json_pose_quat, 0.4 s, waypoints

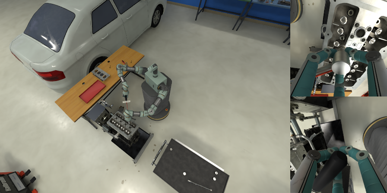R 475 -171 930, 24 0 -97, -88 43 -22, 3, tips 0 -7 145, 8 6 147, -10 2 147. L 656 191 982, 13 -2 -99, 46 89 4, 15, tips 0 24 145, 11 -5 146, -10 -3 146. Base. Camera 702 808 2515, -25 -43 -87, -78 62 -9
{"right": {"position": [0.475, -0.171, 0.930], "rotation": [0.105, -0.531, 0.838, -0.065], "gripper": 0.003, "thumb": [0.000, -0.007, 0.145], "index": [0.008, 0.006, 0.147], "middle": [-0.010, 0.002, 0.147]}, "left": {"position": [0.656, 0.191, 0.982], "rotation": [0.066, 0.235, 0.970, 0.007], "gripper": 0.015, "thumb": [0.000, 0.024, 0.145], "index": [0.011, -0.005, 0.146], "middle": [-0.010, -0.003, 0.146]}, "base": [0.000, 0.000, 0.000]}

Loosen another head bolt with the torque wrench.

{"right": {"position": [0.383, -0.107, 0.919], "rotation": [0.098, -0.406, 0.907, -0.055], "gripper": 0.000, "thumb": [0.000, 0.001, 0.142], "index": [0.009, 0.006, 0.147], "middle": [-0.009, -0.002, 0.146]}, "left": {"position": [0.653, 0.192, 0.982], "rotation": [0.057, 0.363, 0.930, 0.017], "gripper": 0.027, "thumb": [-0.001, -0.011, 0.124], "index": [-0.018, 0.014, 0.120], "middle": [0.020, 0.022, 0.113]}}
